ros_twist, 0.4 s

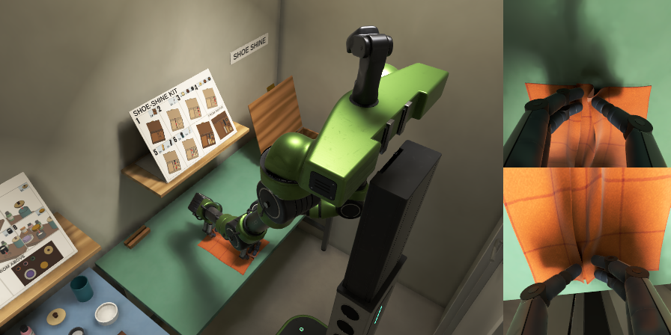R 370 20 857, 0 -3 -100, 3 -100 3, 15, tips 0 -16 144, 12 14 146, -12 17 146. L 570 25 857, 0 2 -100, 2 -100 -2, 11, tips 0 15 144, 12 -13 145, -12 -13 145. Base. Camera -290 818 2240, 48 -58 -66, -77 -64 0

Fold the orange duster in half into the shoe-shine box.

right_twist: {linear: {x: 0.000, y: 0.000, z: 0.000}, angular: {x: 0.00, y: 0.00, z: 0.00}}
right_gripper: {position: 0.000}
right_thumb: {thumb_x: 0.000, thumb_y: 0.036, thumb_z: -0.021}
right_index: {index_x: 0.000, index_y: -0.037, index_z: -0.013}
right_middle: {middle_x: 0.000, middle_y: -0.037, middle_z: -0.014}
left_twist: {linear: {x: 0.000, y: 0.000, z: 0.000}, angular: {x: 0.00, y: 0.00, z: 0.00}}
left_gripper: {position: 0.000}
left_thumb: {thumb_x: 0.000, thumb_y: -0.036, thumb_z: -0.019}
left_index: {index_x: 0.000, index_y: 0.033, index_z: -0.012}
left_middle: {middle_x: 0.000, middle_y: 0.033, middle_z: -0.014}
cmd_vel: {linear: {x: 0.000, y: 0.000}, angular: {z: 0.000}}
